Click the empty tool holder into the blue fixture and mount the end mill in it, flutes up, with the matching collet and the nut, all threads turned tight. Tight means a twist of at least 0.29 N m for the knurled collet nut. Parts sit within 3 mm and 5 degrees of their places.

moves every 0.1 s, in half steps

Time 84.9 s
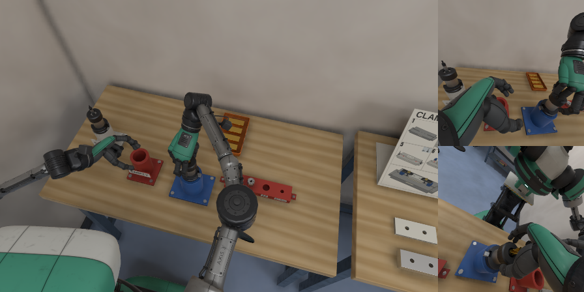C559 R479715360499600500458500409058t515510624i523583625m506583625r490541566l479539560e513669307 L433707364571571498496500400062t515491624i524415625m506415625r490460566l479460560e323699306

R500500500501504498500t500506500i500494500m500495500
R499500502500508500500t500511500i500489500m500489500
R500498500500512500500t500503500i500488500m500488500
R500498497500522500500i500501500m500502500e519494495
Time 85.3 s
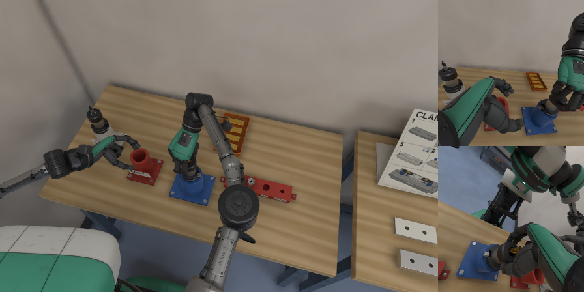C559 R479715360500600500451500413046t514513625i524573625m506573625r490541566l479539560e514669307 L433708364571571498496500400062t515491624i524415625m506415625r490460566l479460560e323699306

R498498499500556500500t501507499i500502500m500503500r500500499l500500499
R499498502499592502500t502514498i500499499m500500499r500500497l501500497e578500460
R500496500498608503500t503517498i499495499m500495499
R500494497499610504500m500496499r500500497l501501497e595492430
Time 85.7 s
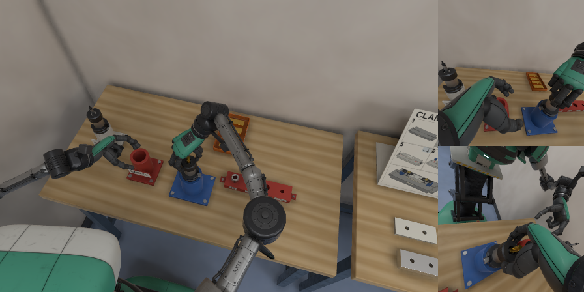C559 R479716361501600500408501460044t513516624i523575625m506575624r490540563l479539557e528669300 L433708364571571498496500400062t515491624i524415625m506415625r490460566l479460560e323699307

R498494499500610503500t503517498i499491499m500493499r500500497
R498492499500610503500l501500498
R497492500499610504500r500500497l500500498e559474429
R497492500501606506500l500500498e542456438
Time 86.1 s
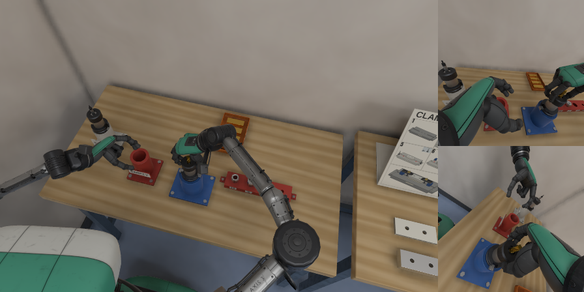C559 R478716361501600499408501539043t513517624i524575625m506575625r490540560l479540554e543665285 L433708364571571498496500400062t515491624i524415625m506415625r490460566l479460560e323699306

R497492500502596504500r500501497l500500498e522442451
R496492502502586504500e505436465
R494492501500582503500t504517497l500501498
R494494501502582501500r499501499l500501499
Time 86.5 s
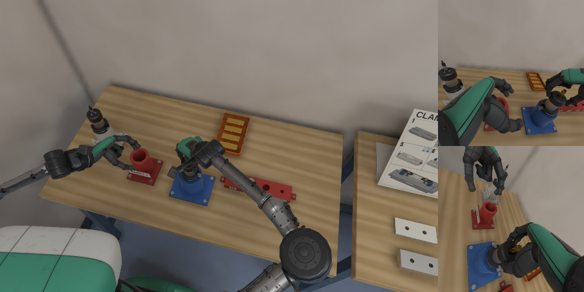C559 R479716361500600499450501587043t512517624i524574625m506574625r490541557l479540552e545653278 L433708364571571498496500400062t515491624i524415625m506415625r490460566l479460560e323699307

R496494502500582500500e482468506
R497494500499588502500t505517497r500501499l500501499e479484519
R496496502499598502500
R496496502500608500500
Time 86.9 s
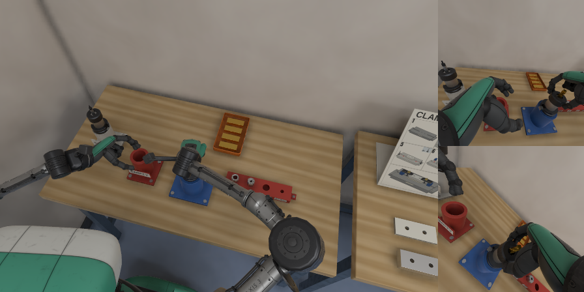C559 R479716361499600499516501599043t512517624i524575626m506575625r490542556l478541551e540647281 L433707364571571498496500400062t515491624i524415625m506415625r490460566l479460560e323699307

R496496502500610500500e424470560
R496496502500610500500
R499498502498612499500
R499498502497612500500e414498557
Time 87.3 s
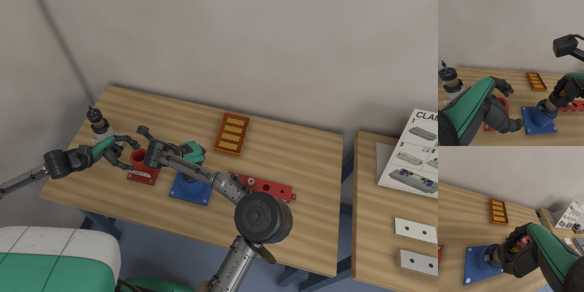C559 R480716361499600500583501556043t513517624i524575625m506575625r490542556l478541551e524643293 L433707364571571498497500400062t515491624i524415625m506415625r490460566l479460560e323699307

R498498499497612500500e412500550
R498498499497612500500
R500500500497610500500e432526540
R501500498497610500500
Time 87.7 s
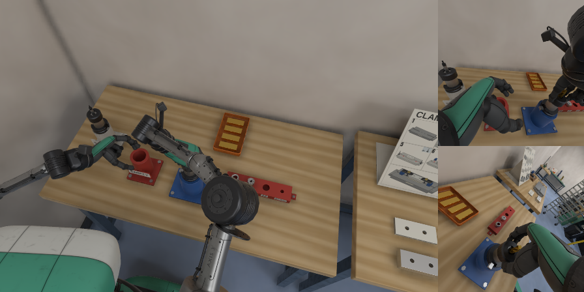C559 R480716361500600500598500478043t513517624i524575625m506574625r490542556l478541551e508646303 L433707364571571498497500400062t515491624i524415625m506415625r490460566l479460560e323699307

R500500497497612500500
R500500497499588502500
R501500498499544502500
hold
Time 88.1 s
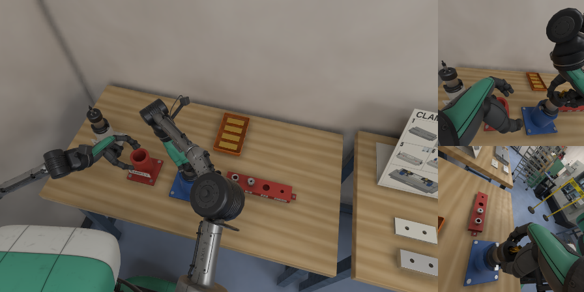C559 R480716361500600500575500434043t514516624i524574625m506574625r490542556l478541551e502653307 L433708364571571498497500400062t515491624i524415625m506415625r490460566l479460560e323699307

hold
hold
R500500500500496500500t501509499i499496499m500497499
R500500500502488501500t499500500i500499500m500500501
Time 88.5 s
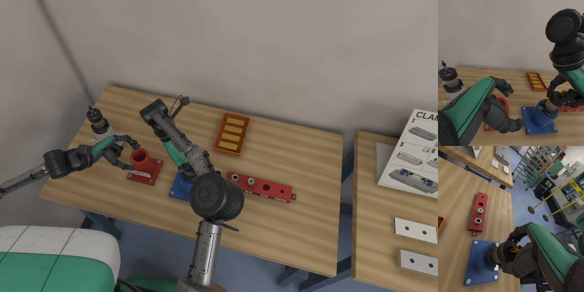C559 R479716361500600500576499435044t515516624i524575625m506574625r490542556l478541551e502653307 L433707364571571498496500400062t515491624i524415625m506415625r490460566l479460560e323699306

R499500502502450501500t500499500i500501500m500501500e510476490
R499500504503410500500t499499500i500502500m500502500
R498500503502392497500t500498500i500502500m500502500
R498498503501388498500t500497500i500502500m500502500e552460464
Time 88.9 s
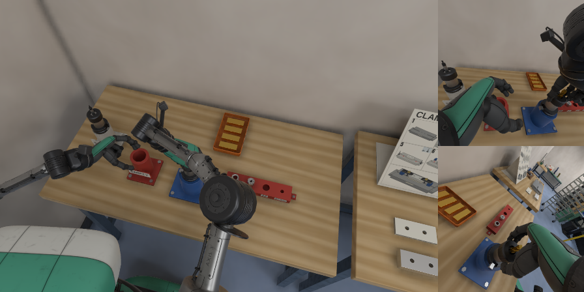C559 R479716362500600500600500494049t514514625i524578625m506578625r490542556l478541551e507647304 L433707364571571498496500400062t515491624i524415625m506415625r490460566l479460560e323699307

R496496502501388498500t500495500i500506500m500507500r500500503l500500502
R496496502503388500500t500497500m501507500r500499504l500499503e569472453
R497498500503390500500m501504500r500497504l501498506
R498498499501390498500r500499505l500499504
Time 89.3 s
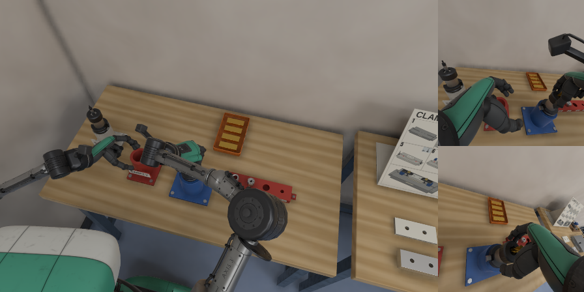C559 R478716362500600500572500570059t514510625i524583625m507584625r490540561l479540556e521641294 L433707364571571498496500400062t515491624i524415625m506415625r490460566l479460560e323699307

R498496499501390498500r500500504l500500503e582510443
R498496499503390500500r500501503l500500502
R500496497503394500500r500500502e573530443
R501498498503398500500r500500502l500500501
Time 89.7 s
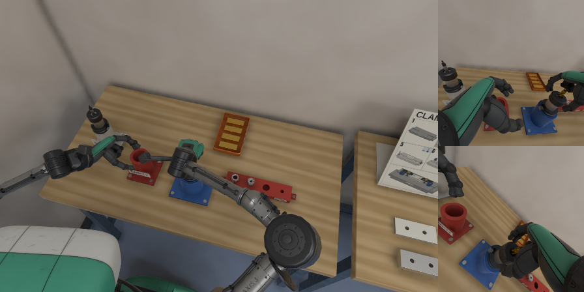C559 R478716361501600500499500600059t514510624i524583625m507584625r490541565l478540558e538645282 L433707364571571498496500400062t515491624i524415625m506415625r490460566l479460560e323699307

R503498500502406501500l500500501e547536463
R504500501502414501500
R504498501502418501500l501499501
R504500501502418501500
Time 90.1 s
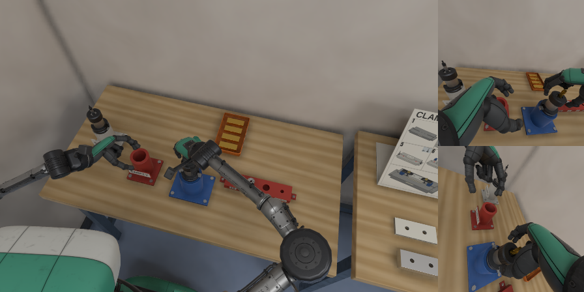C559 R477716361501600500438500579059t514510624i524583625m507584625r490541566l479539559e545654278 L433707364571571498497500400062t515491624i524415625m506415625r490460566l479460560e323699306

R504500501500418500500
R503502500498410499500
R501502498498398499500
R501504496499392502500e457536560
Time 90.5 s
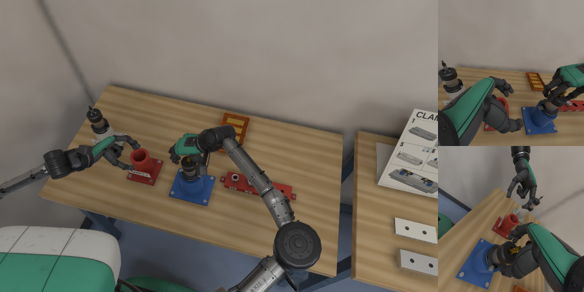C559 R478716360501600501402501520059t514510624i524583625m507584625r490541566l479539559e544665284 L433707364571571498497500400062t515491624i524415625m506415625r490460566l479460560e323699307

R501502496499390502500
R500500497498388499500
R500504497500386497500e409510576
R500504497500388497500
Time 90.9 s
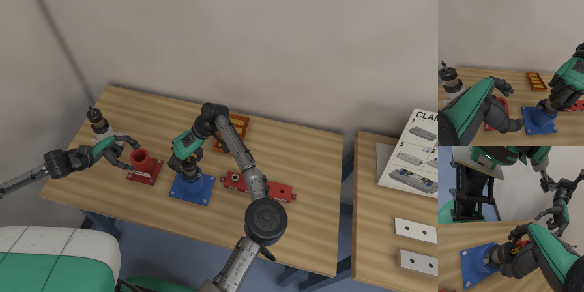C559 R479716360499600502419500441059t514510624i524583625m507584625r490541566l479539559e529669299 L433708364571571498497500400062t515491624i524415625m506415625r490460566l479460560e323699306

R501502498500388497500
R501498498498412496500e416496541
R500500497497456498500
hold
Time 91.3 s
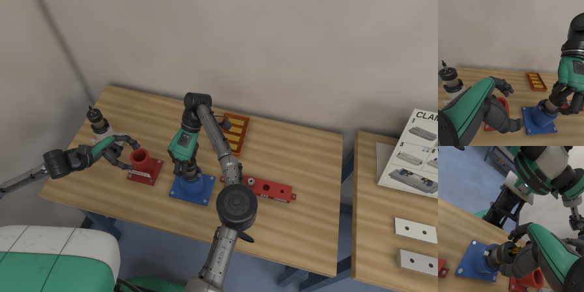C559 R479716360499600500458500409059t514510624i524583625m507584625r490541566l479539559e513669307 L433707364571571498496500400062t515491624i524415625m506415625r490460566l479460560e323699307

hold
hold
R500498500500504497500t501505500i500494500m500494500
R498498499501508498500t501511500i500489500m500489500
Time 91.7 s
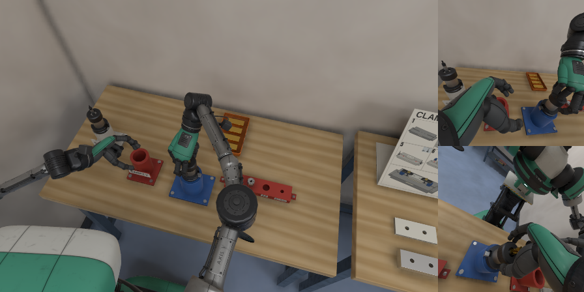C559 R479716360500600500456500410053t515512625i524580625m507580625r490541566l479539559e513669307 L433707364571571498496500400062t515491624i524415625m506415625r490460566l479460560e323699307

R498498499500512500500t500511500i500488500m500488500
R501498498499522502500t500502500i500501500m500501500
R498498499499556502500t501507499i500503500m499502499r500500498l500501499e548498475
R498498499499590502500t502513498i499499499m499498498r500500497l500500497
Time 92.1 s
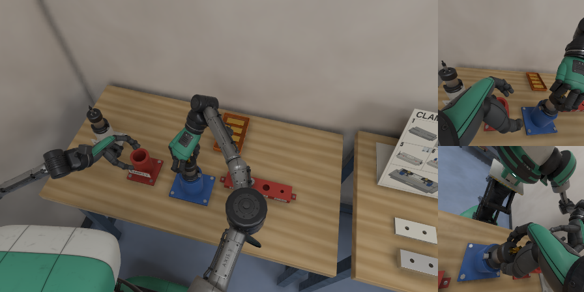C559 R479716361501600500431501427047t513514624i524576625m506576625r490541565l479539559e518669305 L433707364571571498496500400062t515491624i524415625m506415625r490460566l479460560e323699307

R500496497499608502500t502515498i499496499l501500497e597496439
R500496497500612503500t503518497i499493499m500494499r500500497l501500497
R497494498499612504500i500492499m500493499r499500497e587486424
R496492499499610504500m500492499l500500498
